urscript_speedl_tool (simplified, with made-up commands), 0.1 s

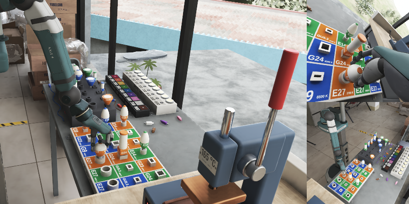R -140 686 1015, 0 100 0, 99 0 -13, 17, tips -4 24 125, 34 67 125, 7 45 70. Base. Camera 787, 4 42 90, 100 -10 0

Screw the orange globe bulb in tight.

speedl(in_tool([0.000, 0.000, 0.000, 0.00, 0.00, 0.00]), a=5)
rq_move(246)
set_thumb([0.025, -0.015, 0.005])
set_index([0.000, 0.000, 0.000])
set_middle([0.000, 0.000, 0.000])
set_base([0.000, 0.000, 0.00])
